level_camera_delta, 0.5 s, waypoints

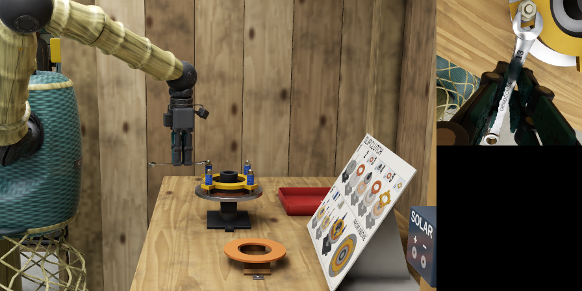R -100 338 1552, 0 100 -1, 27 -1 -96, 13. Base. Camera 512, 0 19 98, 100 -1 0

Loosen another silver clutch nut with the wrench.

R487476453500536500487 B500500500
